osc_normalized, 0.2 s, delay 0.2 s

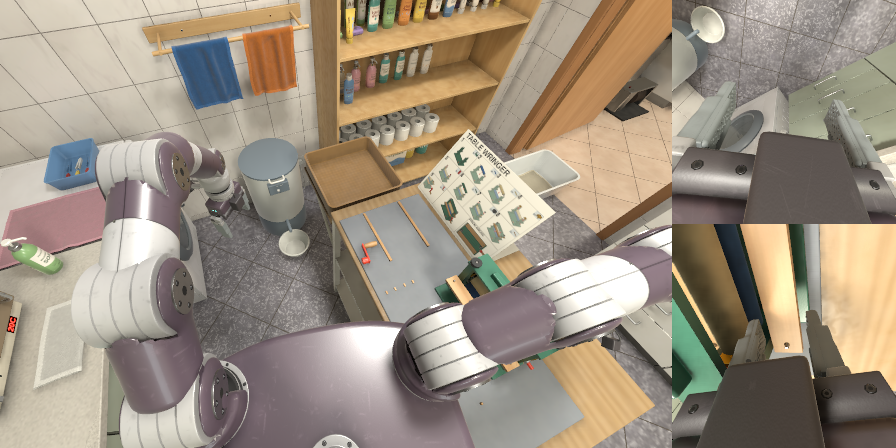R 109 -604 1014, -4 21 -98, 22 -95 -21, 44. L 529 188 1129, 1 0 -100, -88 48 -1, 94. Base. Camera 12 -16 1810, 55 -10 -83, -18 -98 0

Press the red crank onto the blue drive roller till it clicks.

[0.009, -0.038, 0.137, 0.000, 0.000, 0.000, 0.06, 0.000, 0.002, 0.000, 0.000, 0.000, 0.000, -0.99, 0.000, 0.000, 0.000]
